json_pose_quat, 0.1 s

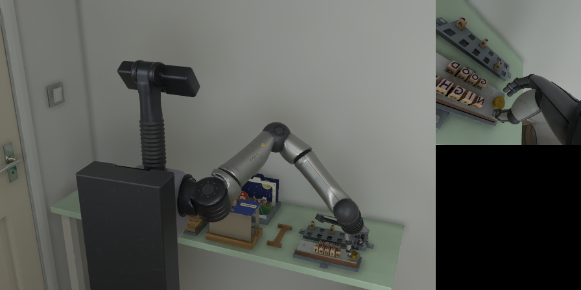R 302 -539 54, -1 0 -100, 92 -39 0, 39, tips 13 14 104, 20 65 105, 5 65 105, -8 34 55. Base. Camera -1073 -601 917, 87 32 -36, 34 -94 -1
{"arm": {"position": [0.302, -0.539, 0.054], "rotation": [0.001, -0.834, -0.552, 0.003], "gripper": 0.039, "thumb": [0.013, 0.014, 0.104], "index": [0.020, 0.065, 0.105], "middle": [0.005, 0.065, 0.105], "ring": [-0.008, 0.034, 0.055]}, "base": [0.000, 0.000, 0.000]}

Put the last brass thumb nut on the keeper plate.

{"arm": {"position": [0.302, -0.539, 0.058], "rotation": [0.000, -0.629, -0.777, -0.001], "index": [0.019, 0.065, 0.106], "middle": [0.006, 0.066, 0.105]}}
